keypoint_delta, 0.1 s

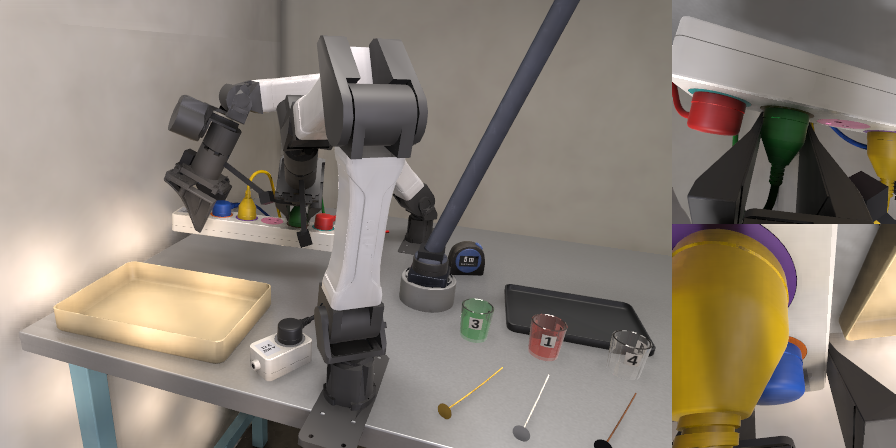R -246 325 891, -46 89 2, -10 -3 -99, 62. L -61 306 880, -5 67 74, -100 -5 -2, 34. Camera 424, 1 34 94, 100 -4 0

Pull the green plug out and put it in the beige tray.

R500500500501500489502501509 L502499500508501500488501499
